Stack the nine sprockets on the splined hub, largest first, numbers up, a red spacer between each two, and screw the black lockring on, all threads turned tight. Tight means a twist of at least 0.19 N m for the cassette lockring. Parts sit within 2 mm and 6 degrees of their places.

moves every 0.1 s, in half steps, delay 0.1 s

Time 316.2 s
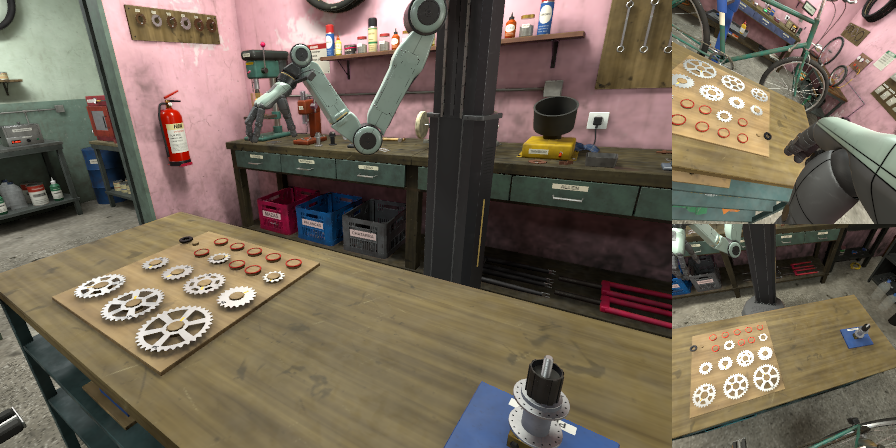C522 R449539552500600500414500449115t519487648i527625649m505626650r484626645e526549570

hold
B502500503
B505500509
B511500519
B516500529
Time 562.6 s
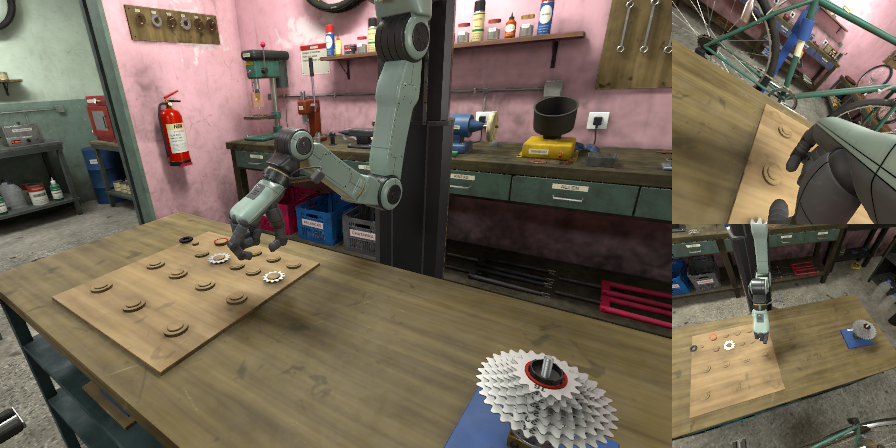C522 R452589434498600499424498435025t522526629i522586630m508553589r487548579e530577505

R417516584501502502500
R419516583
R419516583502502499500
R420516582
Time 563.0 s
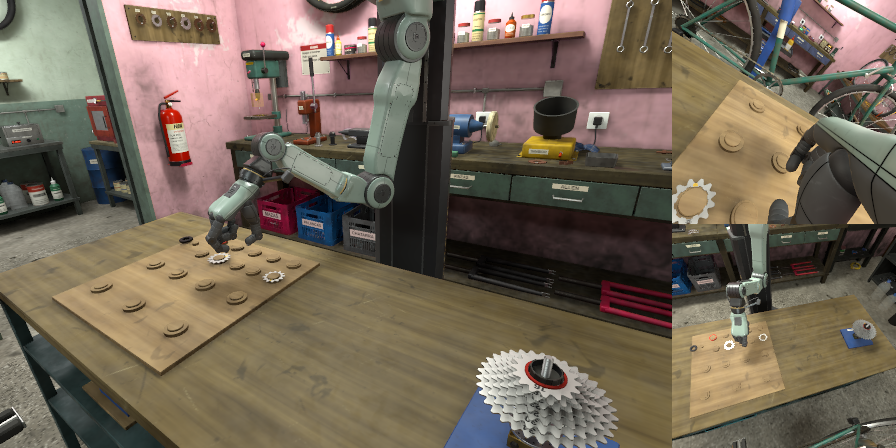C522 R434593453498600499423498436025t522526629i522586630m508553589r487548579e524576509

R426524575501502502500
R437532563
R461534539
R486532515500502500500
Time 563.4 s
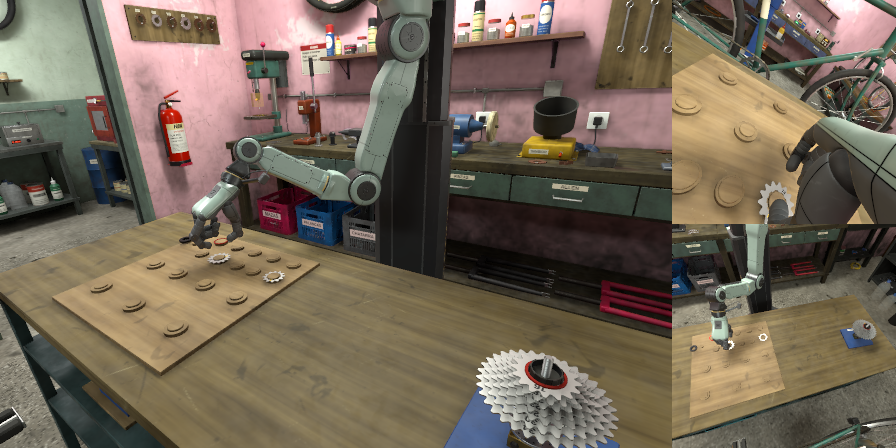C522 R419598468499600499423498436025t522526629i522586630m508553589r487548579e516574512

R498518501
hold
R502500499501500502500
hold
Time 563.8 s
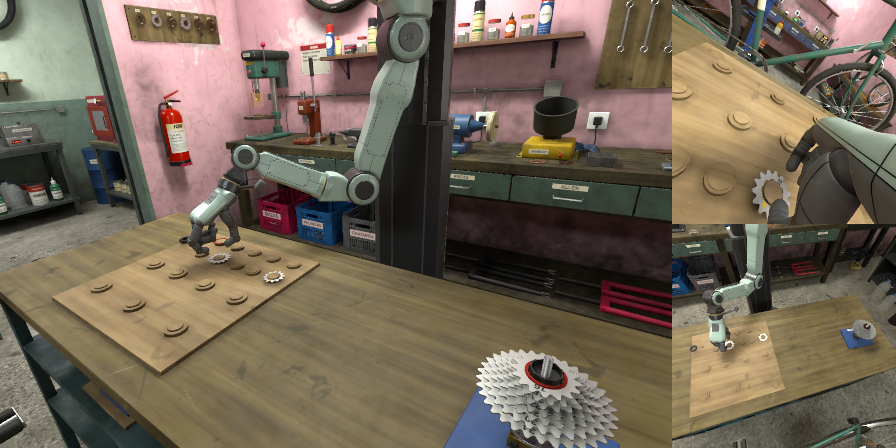C522 R416603471499600499422498437025t522526629i522586630m508553589r487548579e516574512

R500502500t500498500i500502500
R500506500t499495503i499505503
R502514499t497495504i498506505
R502522499500502500500
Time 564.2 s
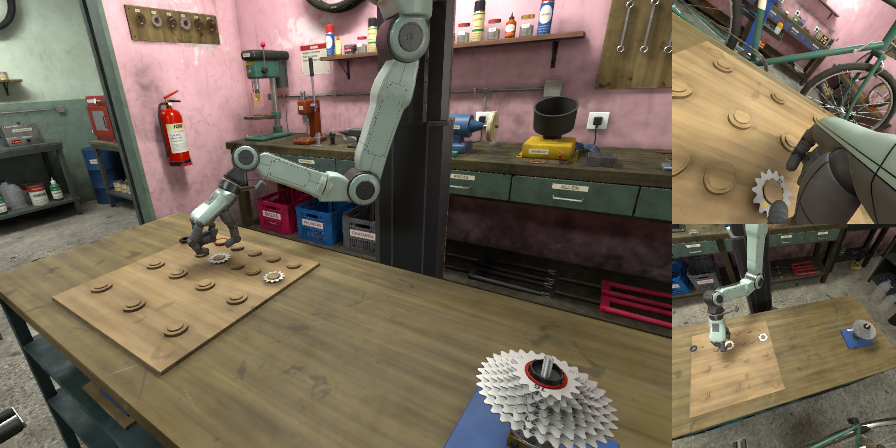C522 R416603471499600499422498437028t522524630i522589631m508553589r487548579e516575512

R500526500t498498503
R500522500
R500514500t500499501
Rt501500500
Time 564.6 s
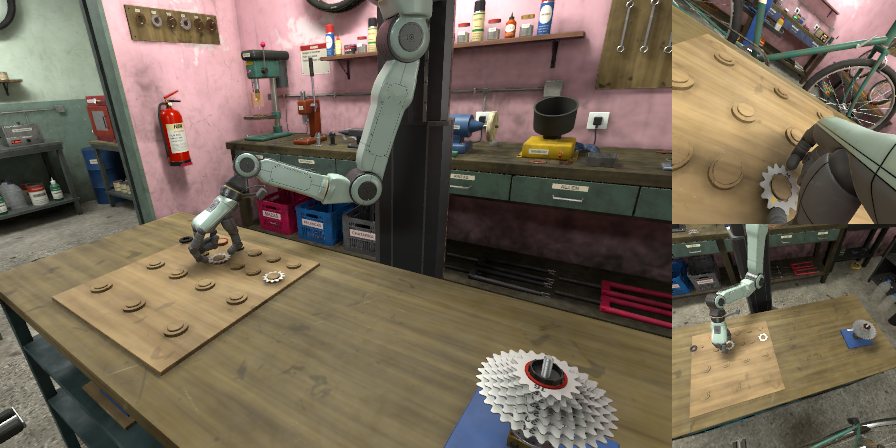C522 R416609471499600499422498438034t519520634i521593635m508553589r487548579e518575513

hold
Rt501500500
R500502500t501500500
Rt500502500i500498500
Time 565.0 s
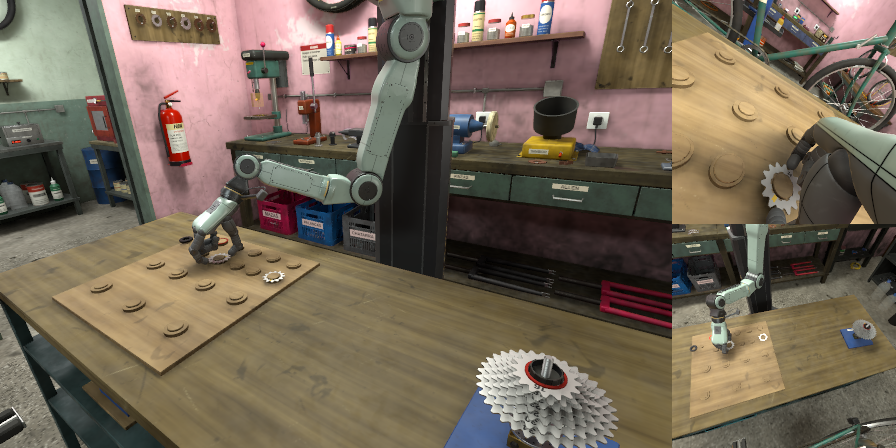C522 R416609471499600499422498438035t520519634i521593635m508553589r487548579e518575513

Rt500506499i501494499m500500498r500500498
Rt500509498i501491498m500500496r500500496
Ri501491498
Rt501507499i501494499m500500496r500500496
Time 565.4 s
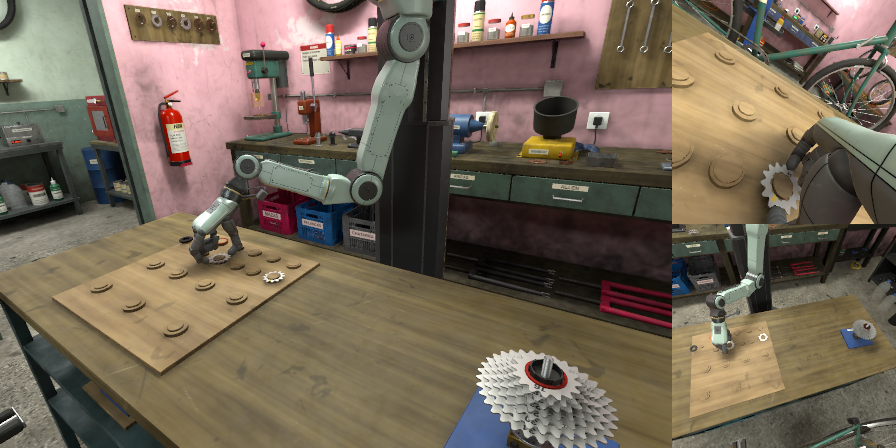C522 R416609471498600499422498438032t520521633i521591635m508553586r487548577e518575513

Rt501503500i500498500m500500496r500500497
Rm500500496r500501497
Rm500500498
hold
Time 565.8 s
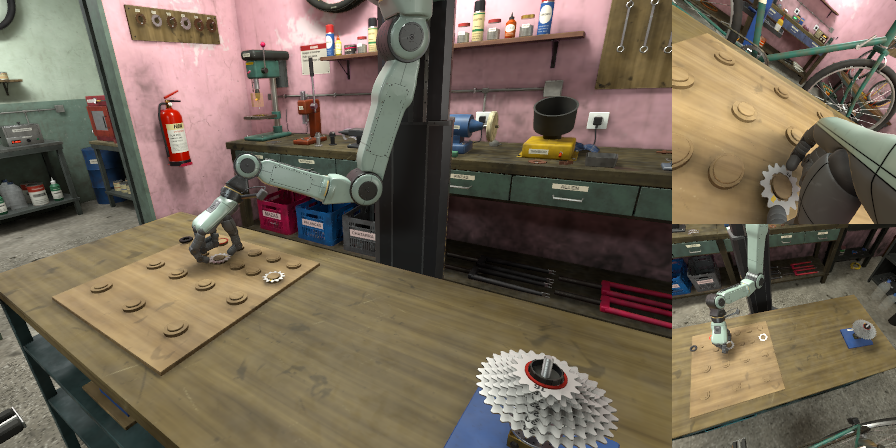C522 R416609471498600499422498438031t521522633i521590635m508553581r487549572e518575513

R502504499
R500498500
R502486499
R502466496t500503499i500497499m500500501r500500501
R511452488500498500500
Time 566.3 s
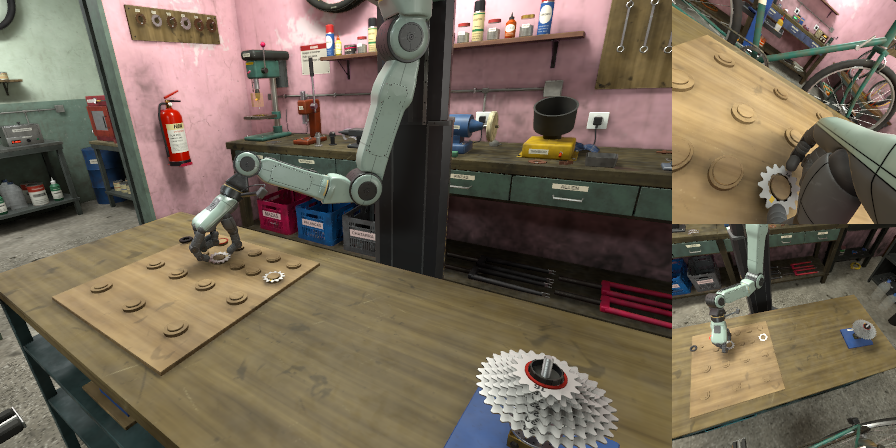C522 R416606471499600499422498438029t521523633i521590635m508553581r487549572e518575512

R534450465500496500500t500503499i500497499m500500499r500501500
R558458440500494500500i501496499r500501498
R576470423500492500500t501505498i501495498m500500498
R583478416500492500500m500500498r500500498
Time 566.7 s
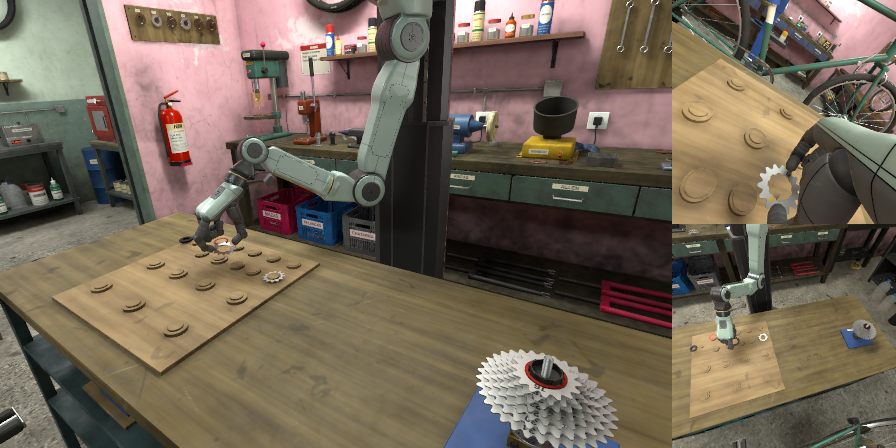C522 R425596461498600499424498435029t521523633i521590634m508553581r487550572e519575511

R585480415500492500500t501506498i501494498m500501497r500501498
R585482415499492498500r500501497
R582482414499492498500t500507498m500501498
R584482413499492498500m500500498
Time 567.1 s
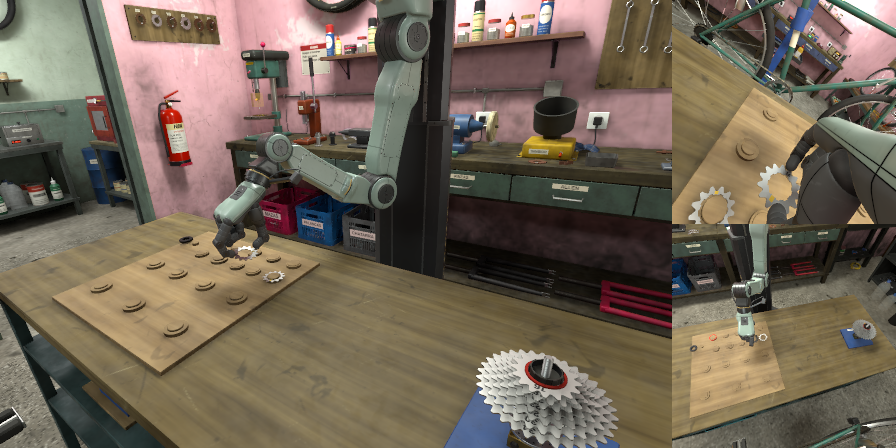C522 R444592442498600499428498431030t521523632i522590634m508554578r487551569e527577507

R585482415499492498500
R583482416499492498500
R583480416499492498500
R585480415499492498500
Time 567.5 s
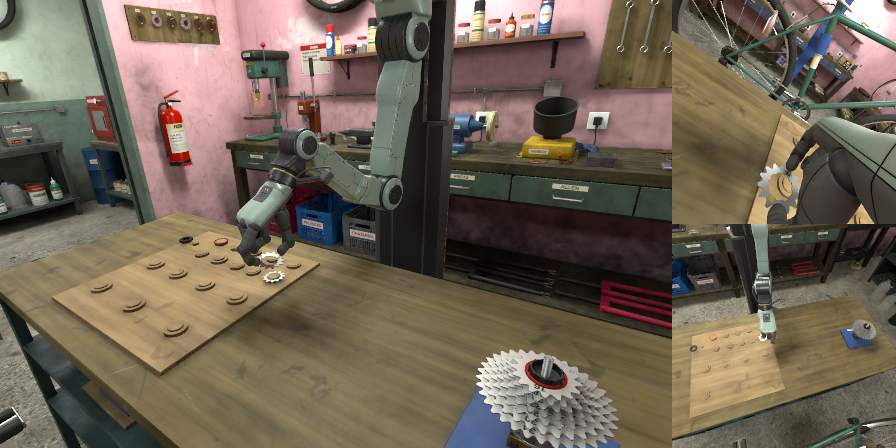C522 R463588423498600499432498427030t521523632i522590634m508554576r487551568e531577503

R584480413499492498500
R584482413500492500500
R585482415500492500500
R583480416499492498500
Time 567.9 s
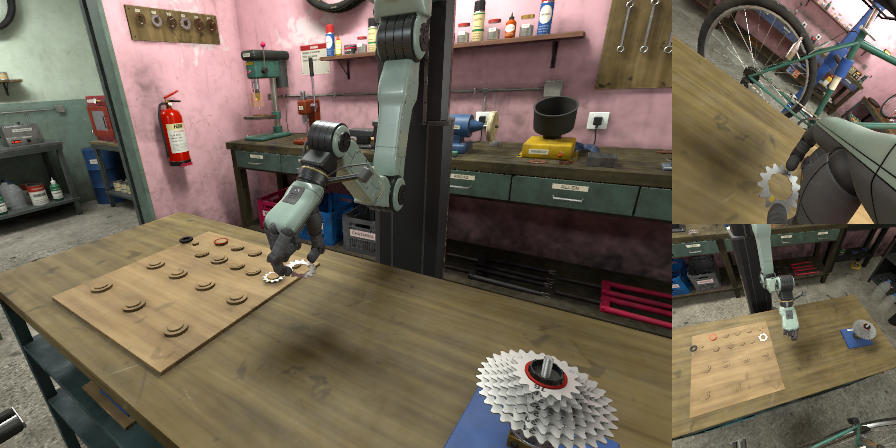C522 R481584404497600499437498423030t521523632i522590634m508554576r487551568e532575495

R583480416499492498500
R583482416499490498500
R585482415499490498500
R583480416499492498500
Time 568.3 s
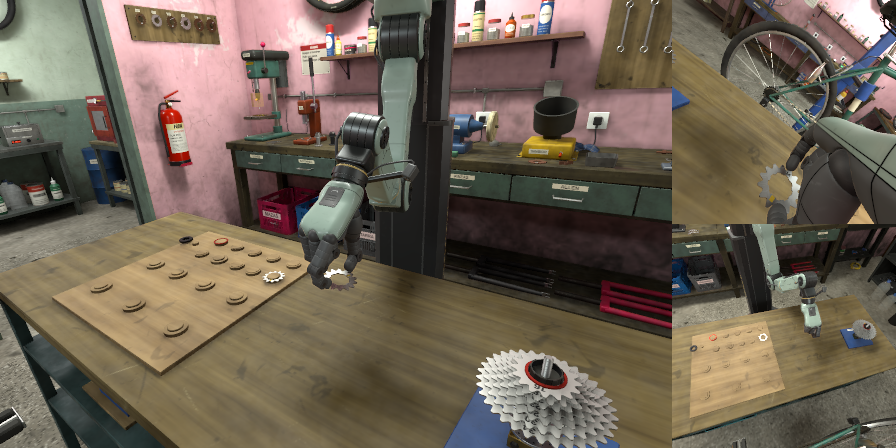C522 R500580385498600499442498419030t521523632i522590634m508554576r487551568e535572482

R585480415499492498500
R583480416500492500500
R583480416498492501500
R585480415497492499500
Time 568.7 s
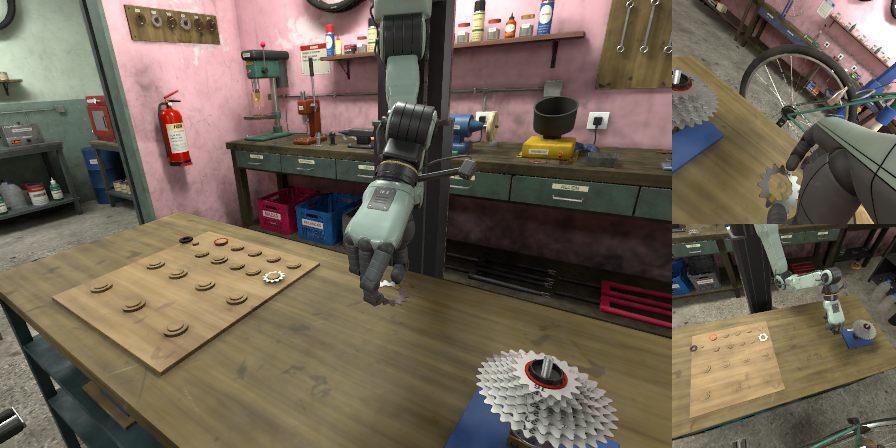C522 R519575366498600500447499415030t521523632i522590634m508554576r487551568e540566468

R585480415499492498500
R582480414499492498500
R582482414497492499500
R583484416497492499500
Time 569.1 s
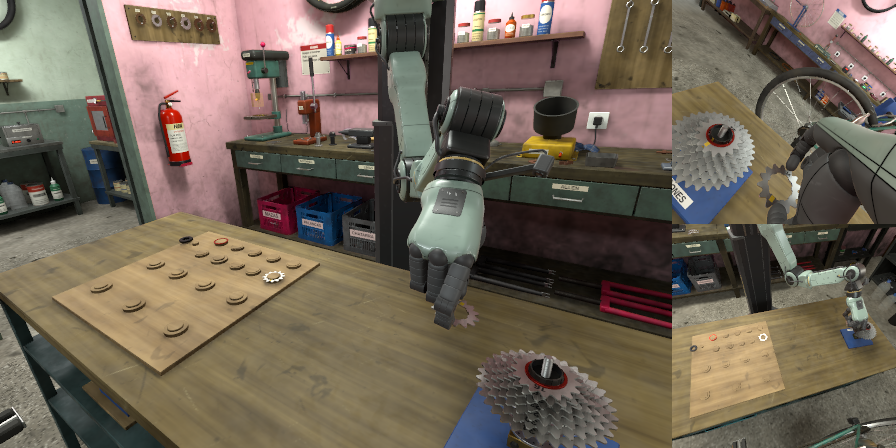C522 R535572350498600500451499413030t521523632i522590634m508554576r487551568e547556454

R579488421497492499500
R568494429497494499500
R541512454
R518522480
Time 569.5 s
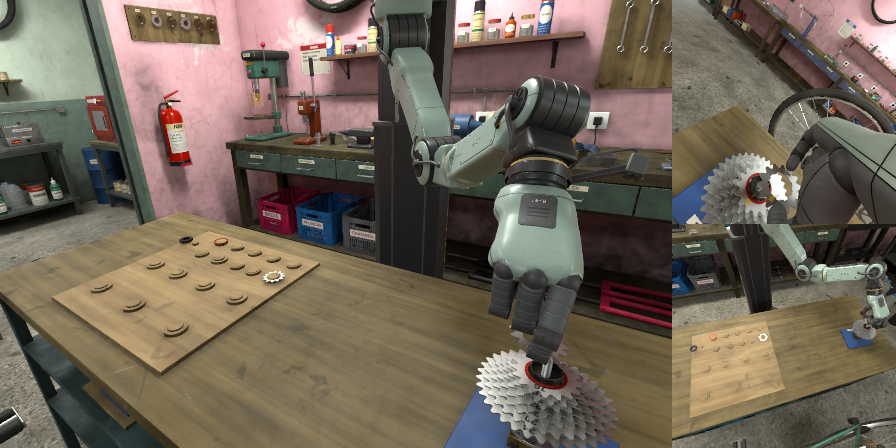C522 R554569331498600500456499410030t521523632i522590634m508554576r487551568e555543441

R502518496
hold
hold
hold
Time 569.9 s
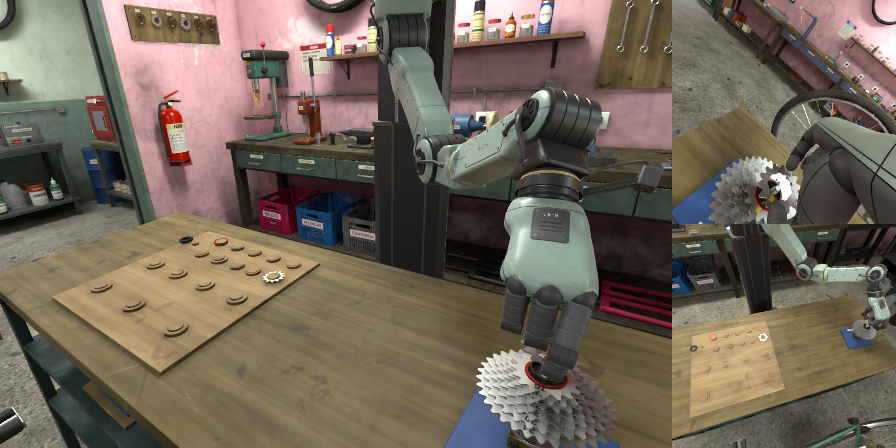C522 R555572330498600499456498410030t521523632i522590634m508554576r487551568e556542441

R499506498499500496500
R496510498500500490500
R493518500501500480500
R493524500500500476500
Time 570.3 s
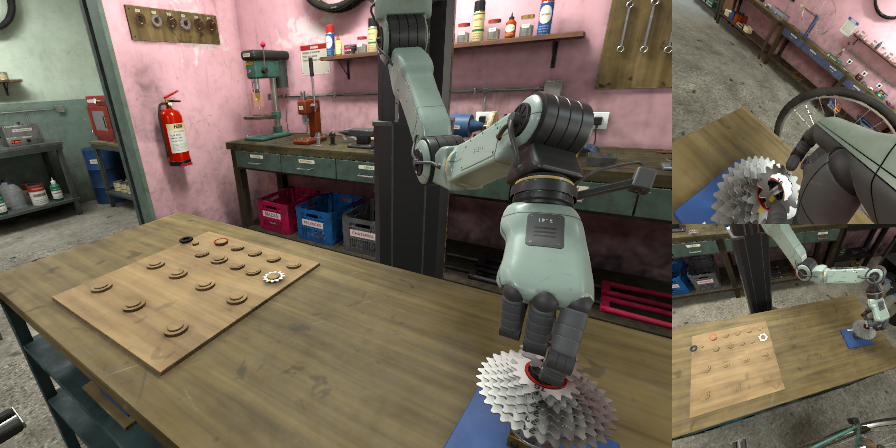C522 R555574329504600499456501410030t521523632i522590634m508554576r487551568e555542441

R494520499500500478500
R497512499501502484500
R500506500
R501504502499500498500
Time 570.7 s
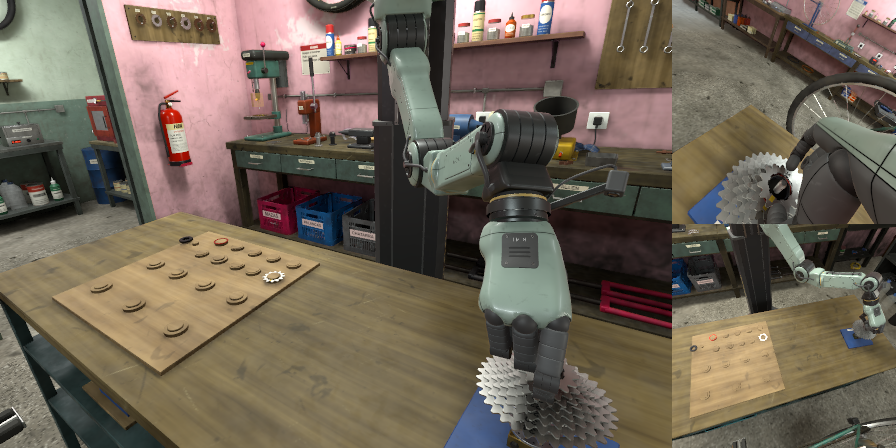C522 R555578329518598500456508411030t521523632i522590634m508554576r487551568e550544441

hold
R501502504
R502502506497500502500
R502504506492500503500
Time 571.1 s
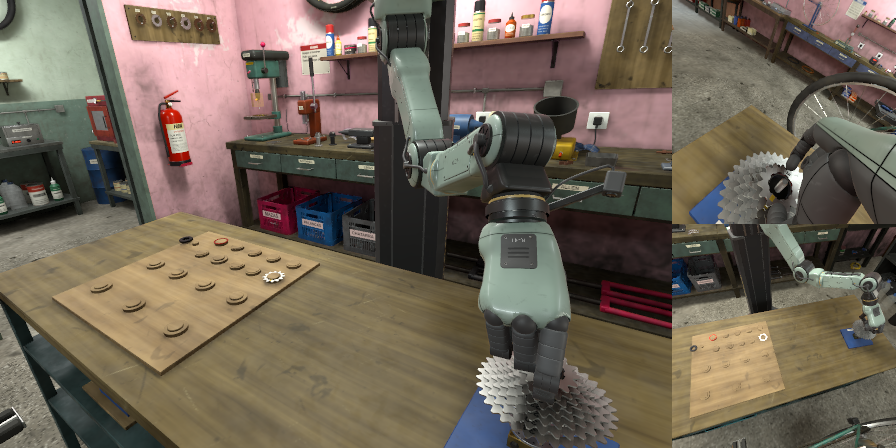C522 R555578330518598499456507410030t521523632i522590634m508554576r487551568e550544442

R502502503489500505500
R501502502491500504500
R500504500495498503500
R499504498
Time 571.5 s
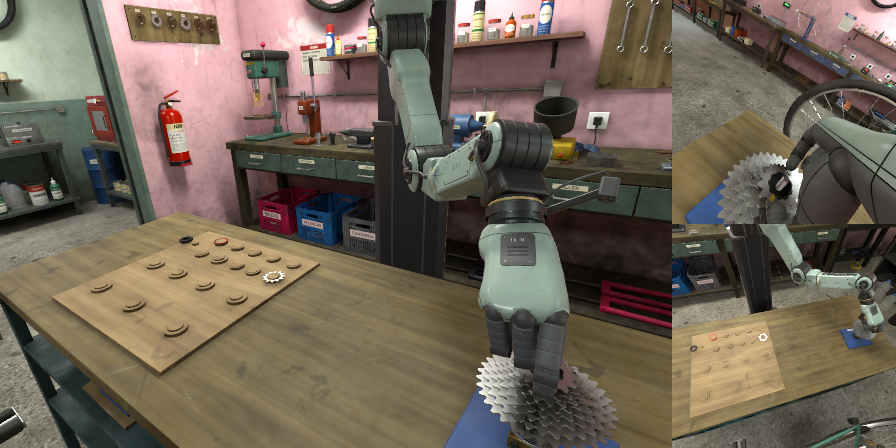C522 R555579330515599492456499410030t521523632i522590634m508554576r487551568e551548446

hold
hold
Ri501493498
Rt500504500i500495499m500500503r500499502
R499496498t500500501i500499500m500499507r500498507
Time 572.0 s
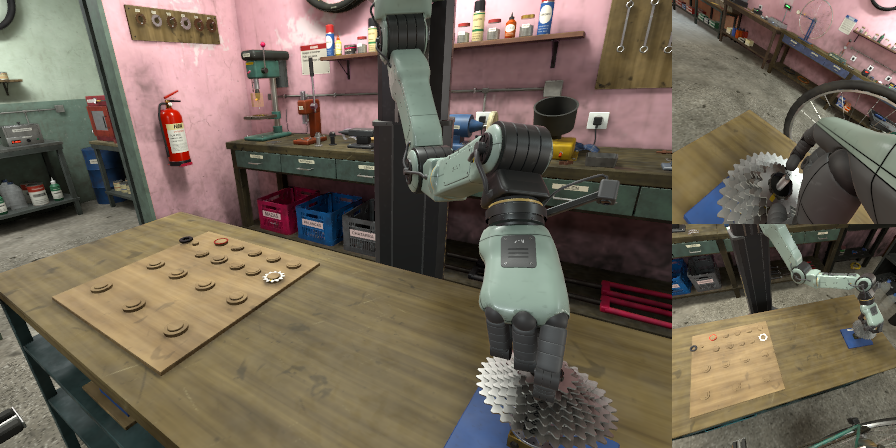C522 R555580330514599492457499410030t521523632i522590634m508554576r487551568e551549446

R499486498t499497502i499503502m500497510r500498509
R497474502m500499509r500498508
R489460515t498497501i499504501m500500507r500499505
R474456533500502500500t500498500i500501500
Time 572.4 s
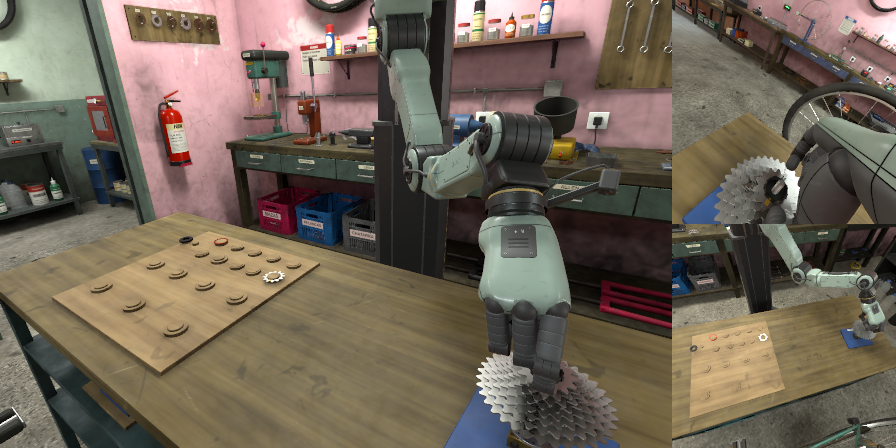C522 R555577330514599492457499410032t520521634i521592636m508551586r487549577e551548445

R451476556t501499500
R432500578501502502500t501500500
R423512589502502503500
R421514591502504503500
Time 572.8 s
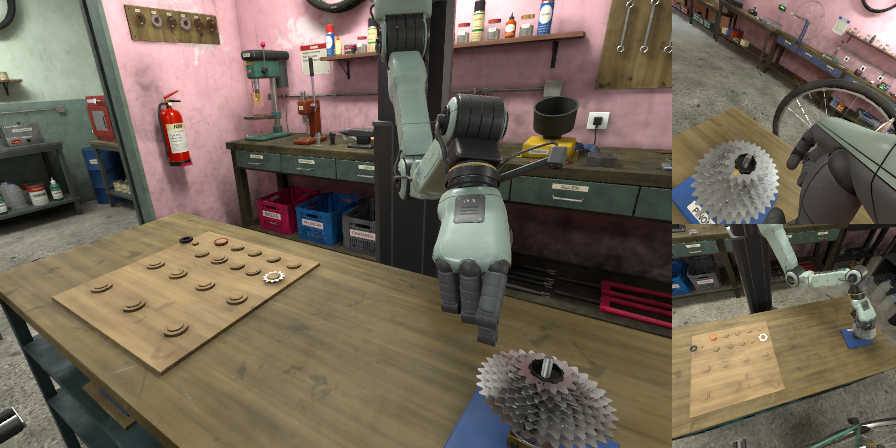C522 R543571344513599491455498411034t521519634i521593636m508552590r487548579e547555452

R423516589504504502500
R423518589504502502500
R421518591504502502500
R421516591504504502500
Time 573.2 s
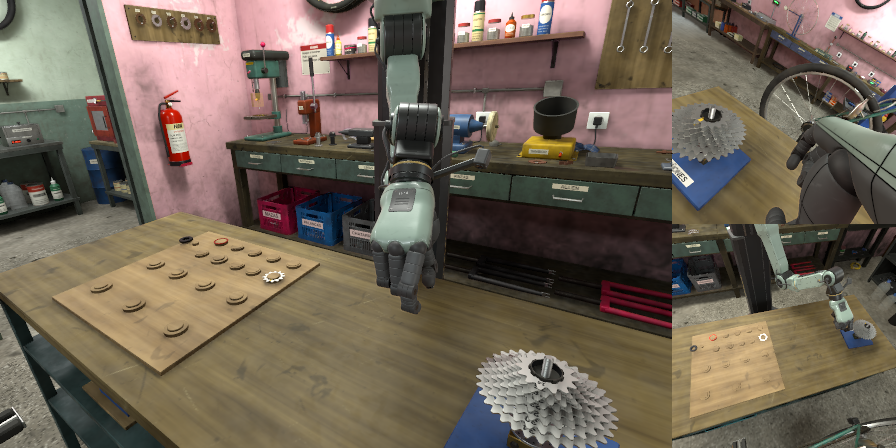C522 R526574363511599492453498412034t521519634i521593636m508552590r487548579e540565467

R421516591504504502500
R423516589502502503500
R423518589502502503500
R421518591504504502500
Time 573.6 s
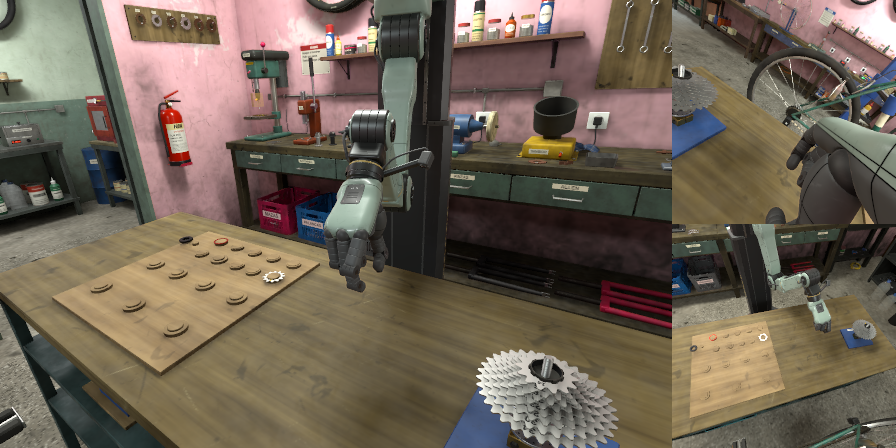C522 R509578383509599492451498413034t521519634i521593636m508552590r487548579e536572481

R421516591504504502500
R422516588
R423516589504502502500
R425516588502504503500
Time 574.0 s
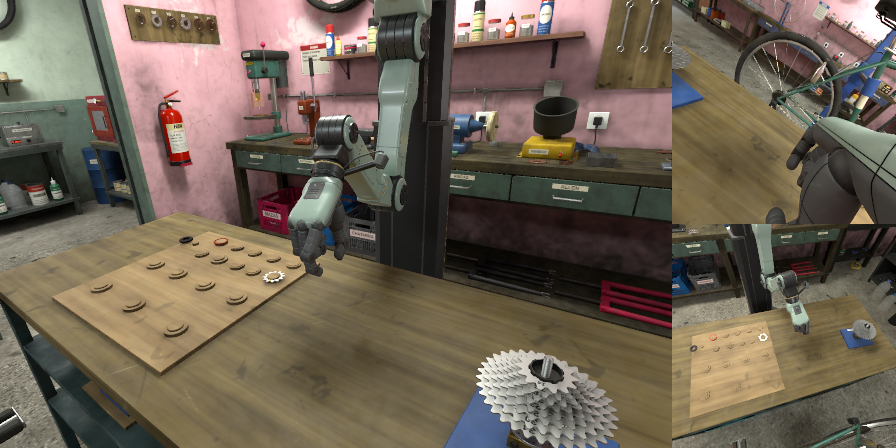C522 R492581403508599493450498414034t521519634i521593636m508552590r487548579e533575494

R425514588502504503500
R423514589
R424516587504502502500
R424516587503504505500
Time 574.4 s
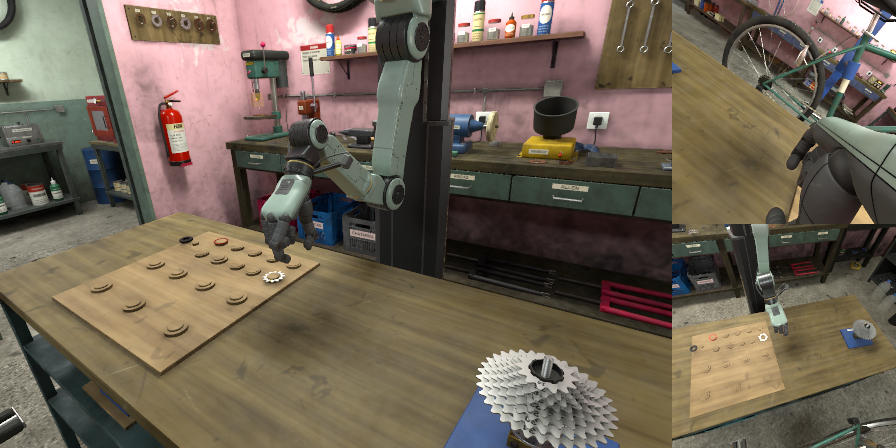C522 R475584423506600494448498415034t521519634i521593636m508552590r487548579e532577504

R425514588503504505500
R425514588
R425516588504504502500
R424516587
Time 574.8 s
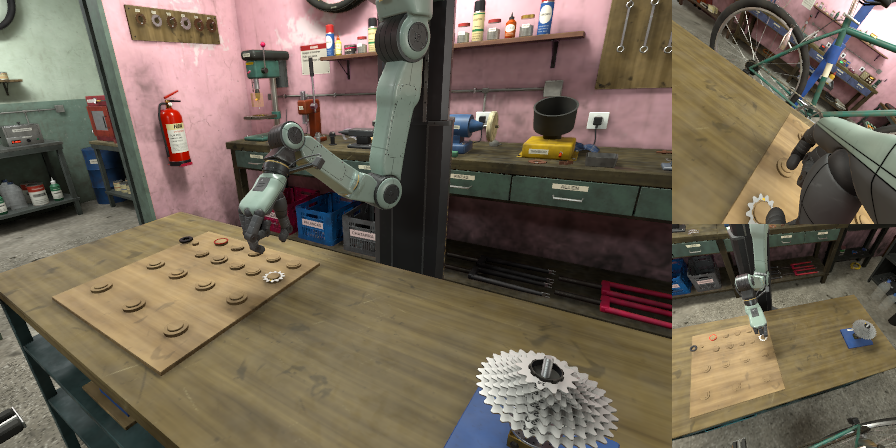C522 R458588443504600495446498416034t521519634i521593636m508552590r487548579e531578509

R424514587502504503500
R422512588502504503500
R424514587502504503500
R425514588
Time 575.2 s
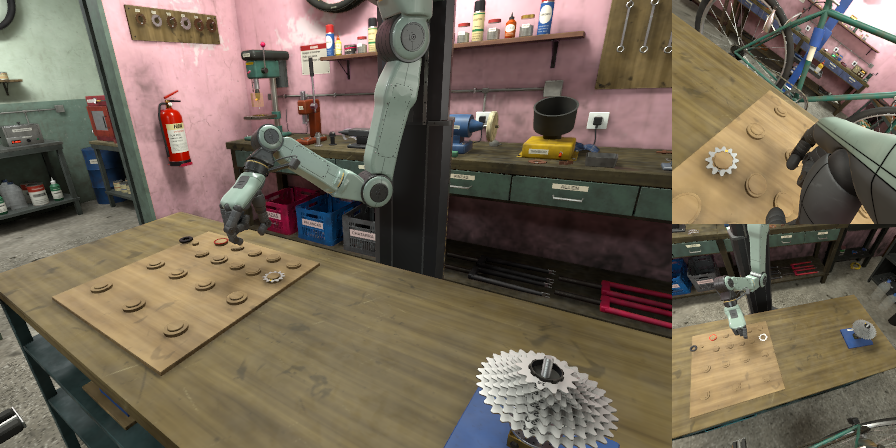C522 R441591462502600496444498417034t521519634i521593636m508552590r487548579e525577512

R425514588505502504500
R424514587505504504500
R424514587502504503500
R425514585502504503500
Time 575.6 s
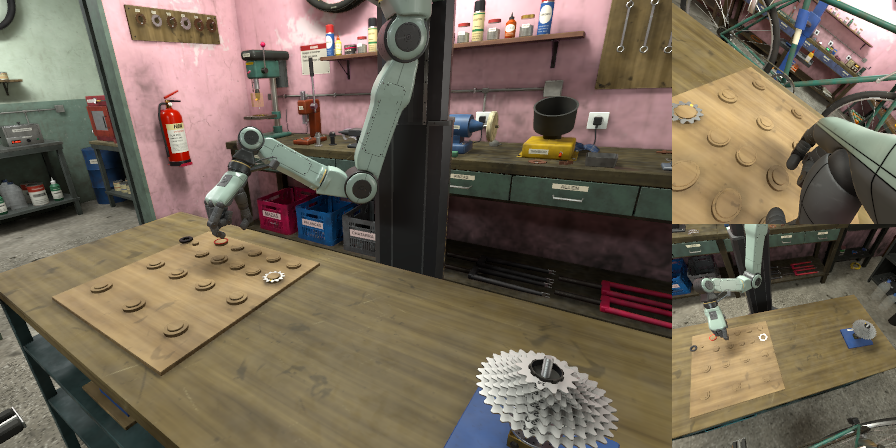C522 R424594482501600497442498418034t521519634i521593636m508552590r487548579e515574516

R432522581
R441530570502502503500
R463534542
R485532517
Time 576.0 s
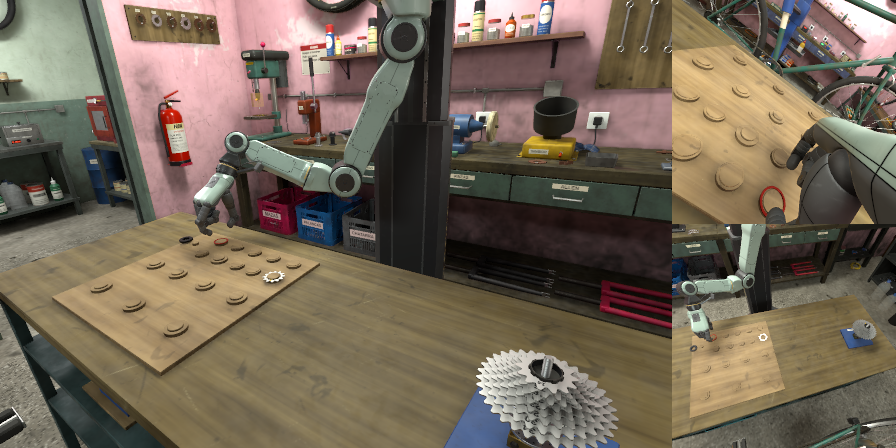C522 R409600499499600498441498419034t521519634i521593636m508552590r487548579e505571521

R497518502
hold
hold
hold
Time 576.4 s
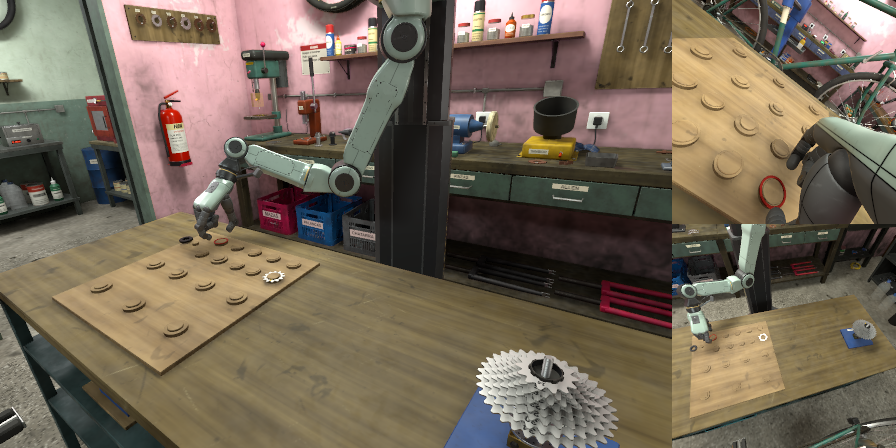C522 R408603500499600498441498419034t521519634i521593636m508552590r487548579e505570522

R502506499t501502497i501498497
R501514497t500502500i500498500
R501524497t500505499i500496499m500500498r500500498
R502528499t500501500i500500499m500501500r500500501
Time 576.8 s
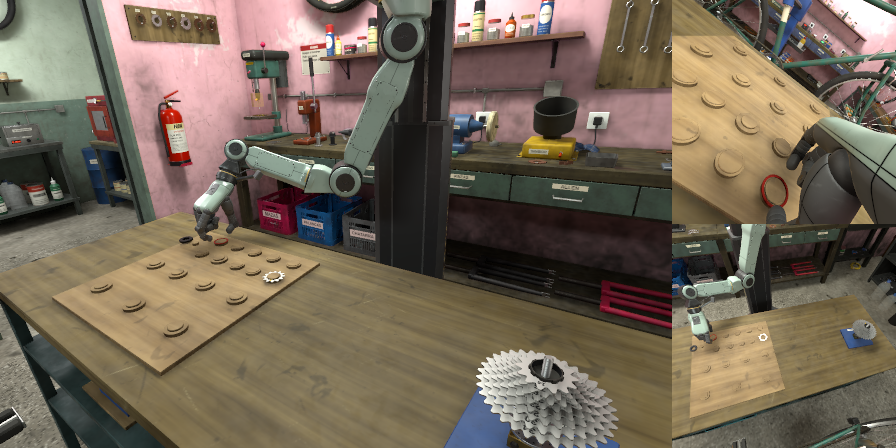C522 R408605499499600498441498419032t521521633i521591635m508552590r487548579e506571522

R500522500500502500500t500502499i500497498m500500499r500501500
R500514500t501504499i501495498m500500497r500501497
Rt500499498i500501499m500500501r500500501
Rt500499500i500501500m500500501r500499501
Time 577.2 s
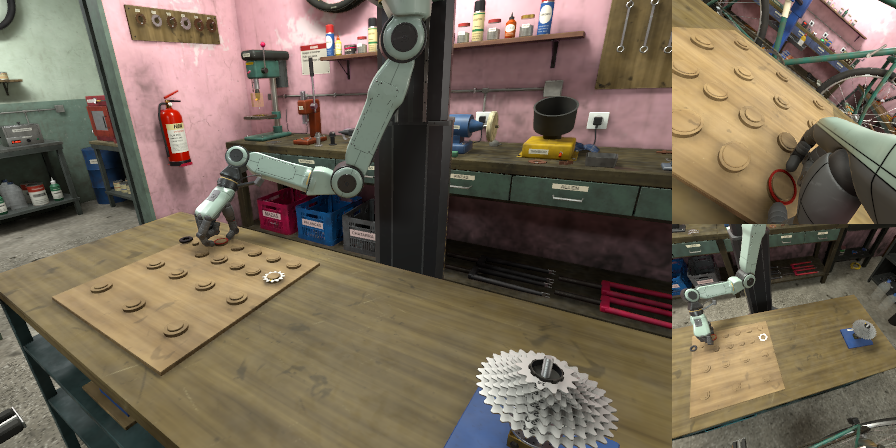C522 R408610499499600498440498420026t521525632i522587632m508552587r487549577e507571522

R500500500t500497498i500504499m500500502r500500502
Rr500500501
Rt501500497i500500498
Rt501504499i501496499
Ri501495499
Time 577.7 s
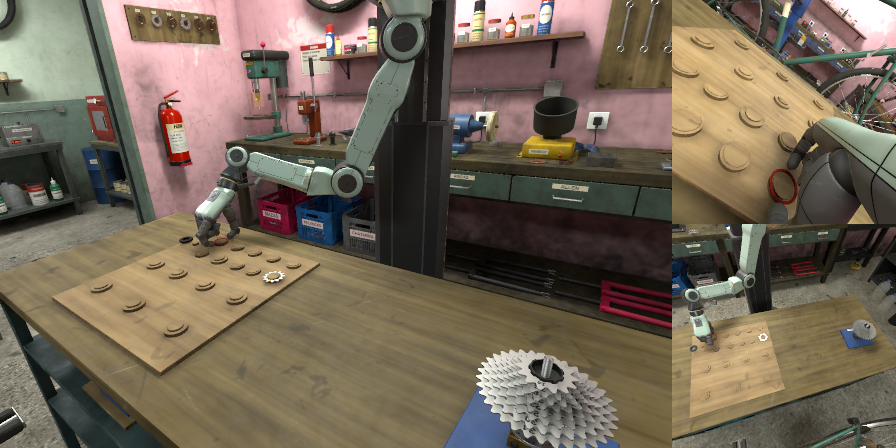C522 R408610499499600498440498420029t522523629i522590631m508552589r487548580e507571522

Ri500495500
Ri500495500
Rt500504499i500495500
Ri501495500
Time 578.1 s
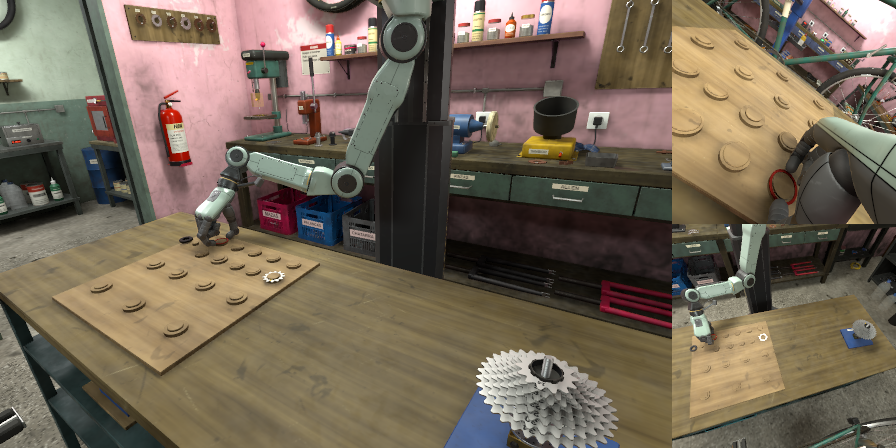C522 R408610499499600498440498420022t522526629i523583631m508552589r487548580e507571522

Rt500500499i500499499
Rt500502499i500497498m500500498r500500498
Rm500500496r500500496
Rt501503500i501497500
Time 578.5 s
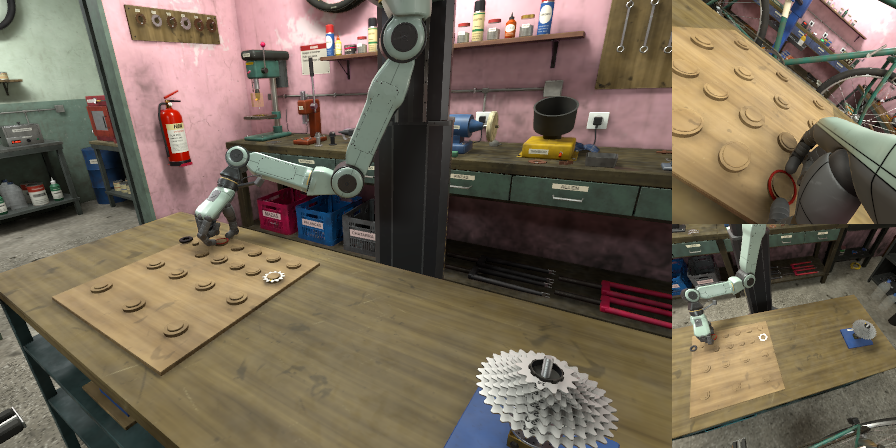C522 R408610499499600498440498420020t522528628i523582630m508552588r487548579e507571522

Rm500500496r500500496
Rm500500496
Rt500502499i500496498r500501497
hold
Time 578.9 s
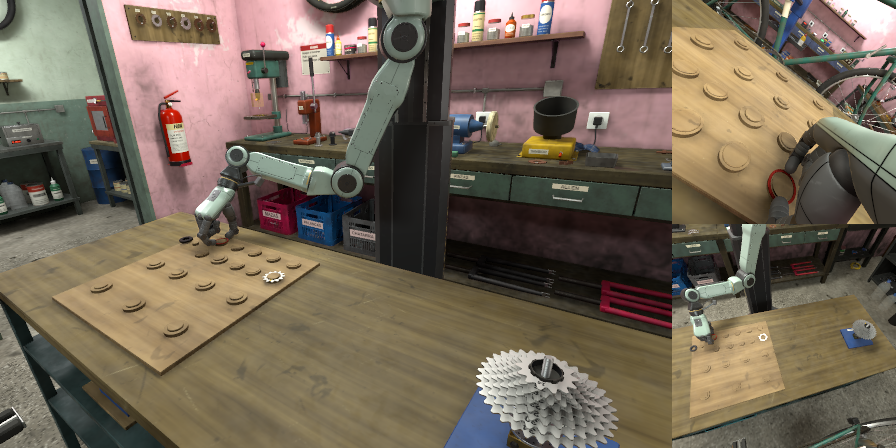C522 R408609499499600498440498420020t523529629i523583631m508552583r487548574e507571522

hold
R500494500
R500484500
R502466496
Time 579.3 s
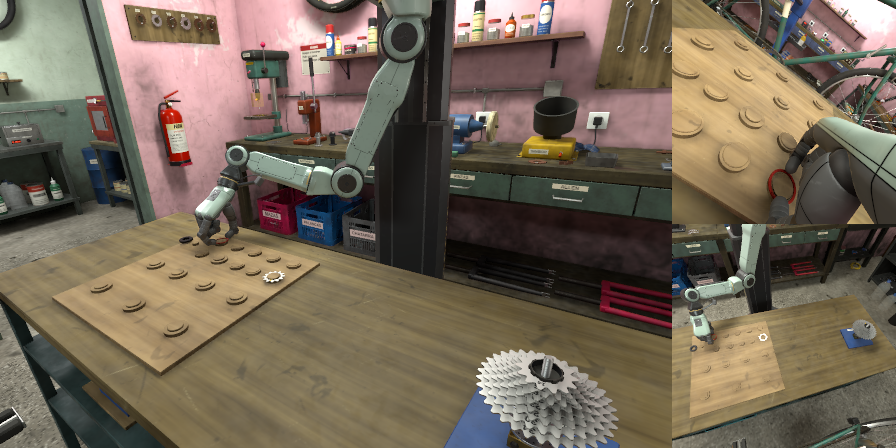C522 R409609499499600498440498420019t523529629i523583630m508552582r487549573e507571522

R509454489
R531454464
R556462437
R571472420
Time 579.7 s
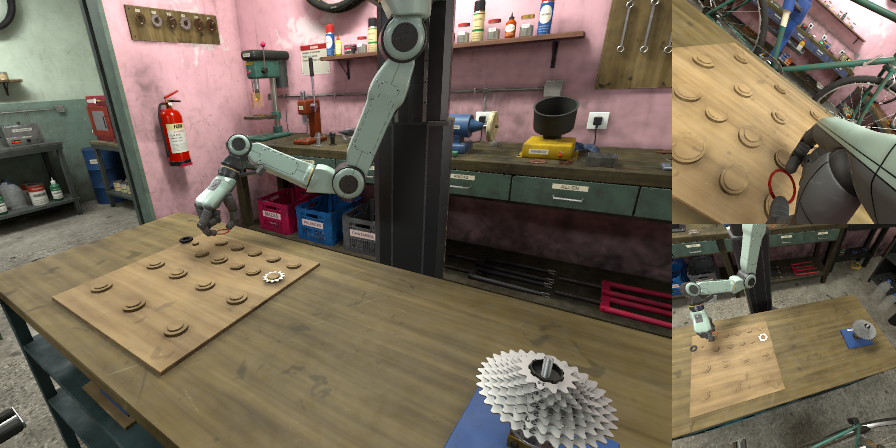C522 R413599494499600499440498420020t523529629i523583630m508552582r487549573e508572521

R575480412
R579484409
R579484409
R577484411499502498500
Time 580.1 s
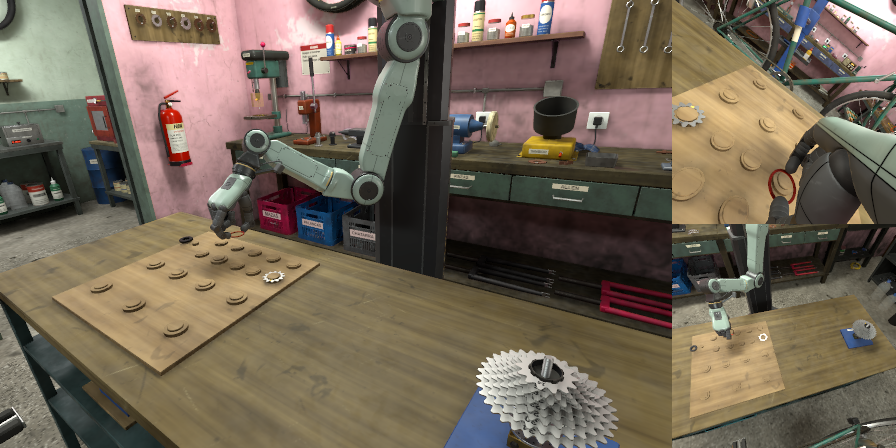C522 R430595474498600499440498420020t523529629i523583630m508552582r487549573e520576515

R577484411
R579484409
R579484409
R577484411
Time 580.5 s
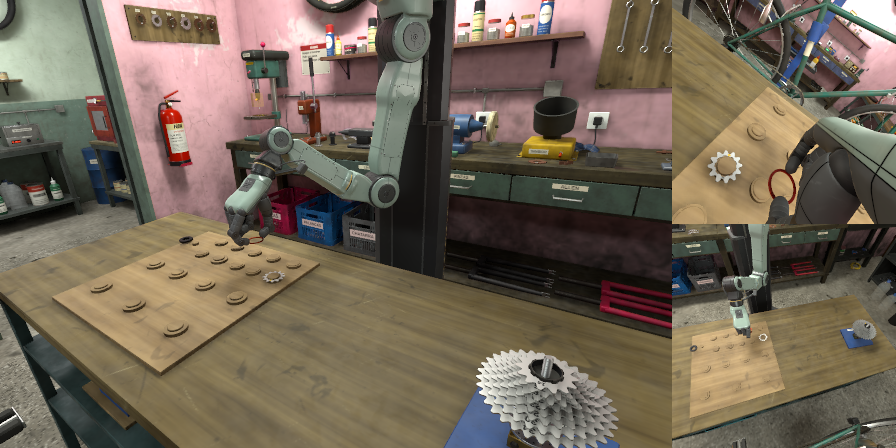C522 R448591454498600499439498421020t523529629i523583630m508552582r487549573e529578512

R577484411
R577484411
R579484409499502498500
R579482409
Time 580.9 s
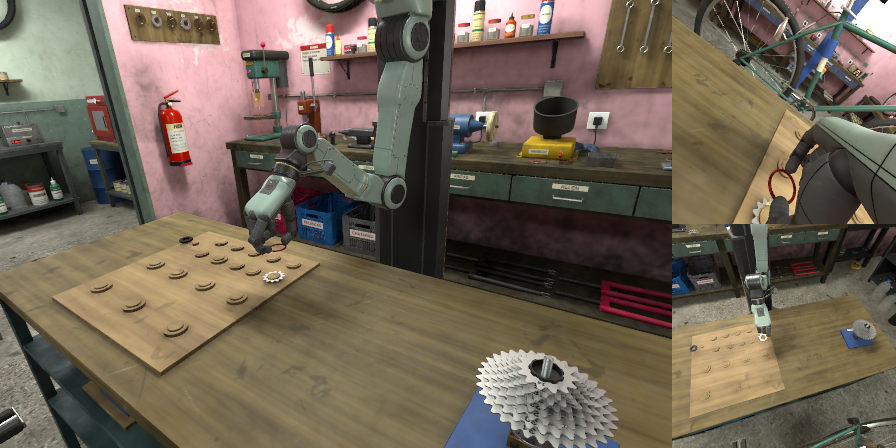C522 R463588437498600499439498421020t523529629i523583630m508552582r487549573e534578509

R577484411
R577484411
R579484409
R577482411
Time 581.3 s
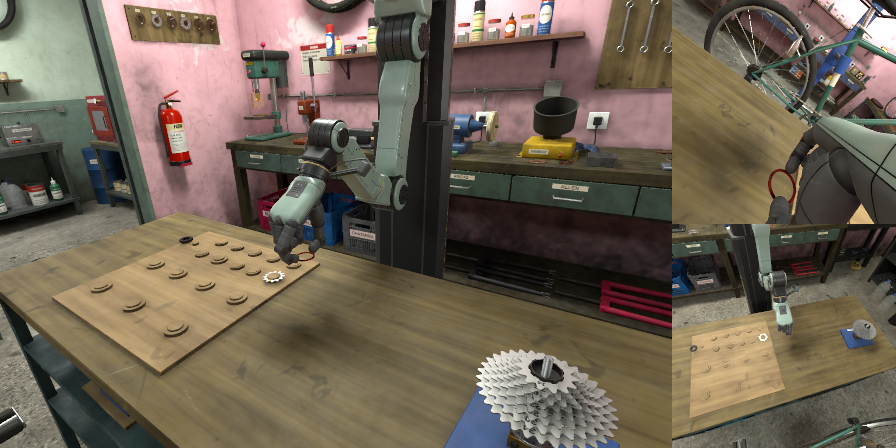C522 R480584417499600499438499422020t523529629i523583630m508552582r487549573e535577502

R577484411
R577482411
R579482409498502501500
R579482409
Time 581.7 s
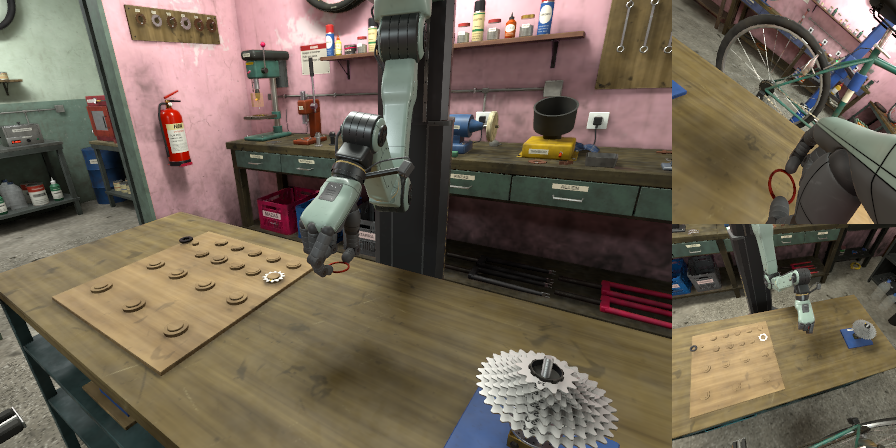C522 R499580394498600499438498422020t523529629i523583630m508552582r487549573e536574489

R579484409
R577484411
R577482411499500498500
R577482411
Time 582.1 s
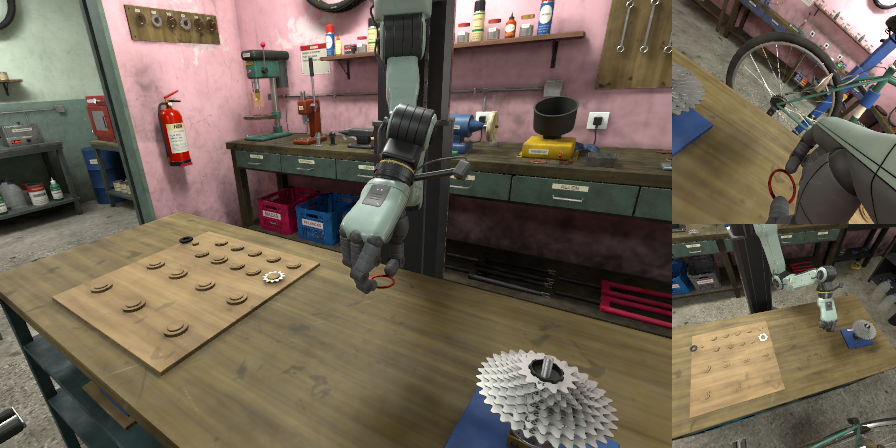C522 R517576374498600499437498422020t523529629i523583630m508552582r487549573e541569474

R577482411
R578484412
R577484411
R577484411497500499500
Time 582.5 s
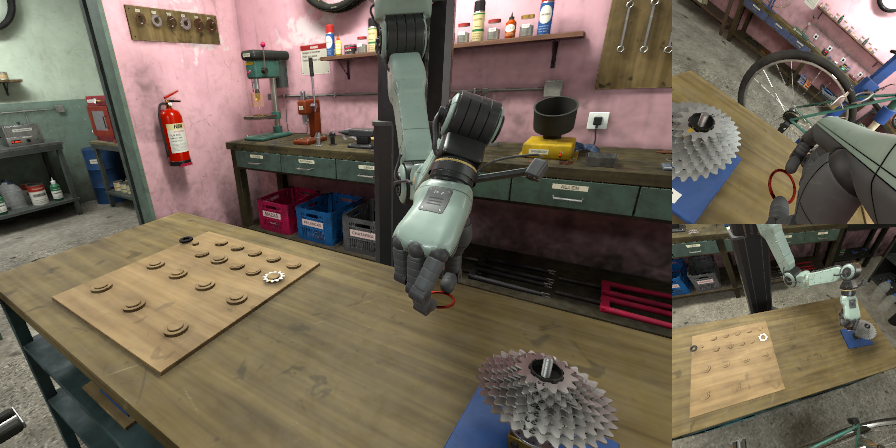C522 R534573354498600500437499422020t523529629i523583630m508552582r487549573e548559457

R577484411497502499500
R573488416
R564494424
R541510450
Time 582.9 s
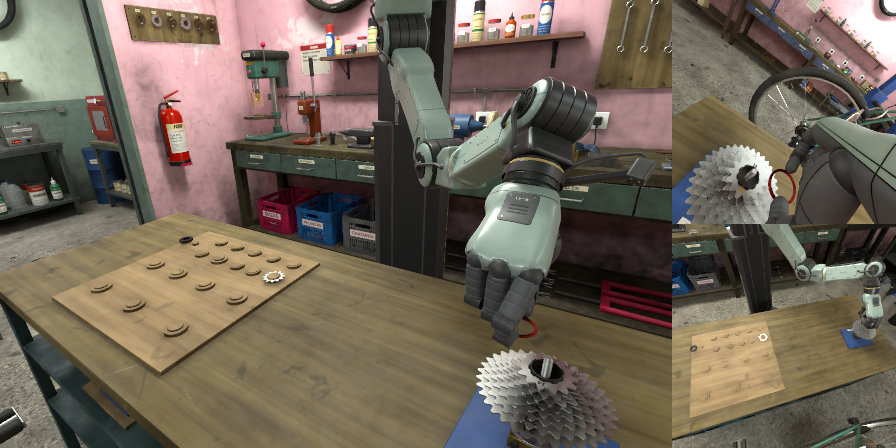C522 R551570335498600500436498423020t523529629i523583630m508552582r487549573e556545443

R517524476
R504520492
hold
hold
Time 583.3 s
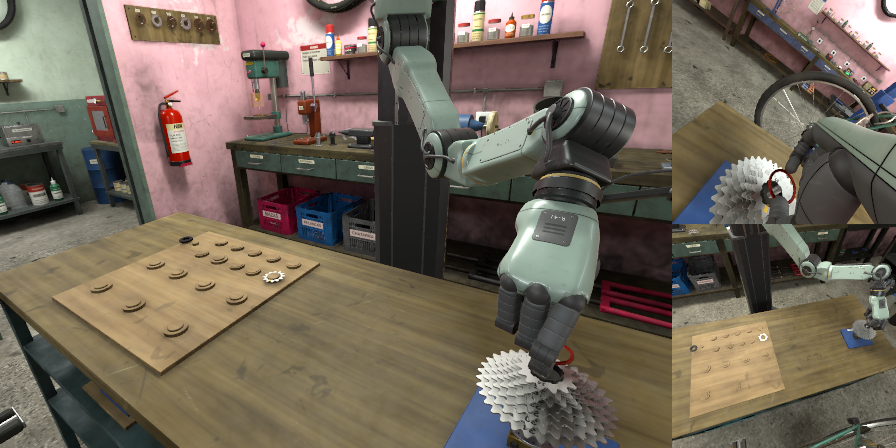C522 R556573329498600499436498423020t523529629i523583630m508552582r487549573e559539438

hold
hold
R497506499503500498500
R497512499505500497500
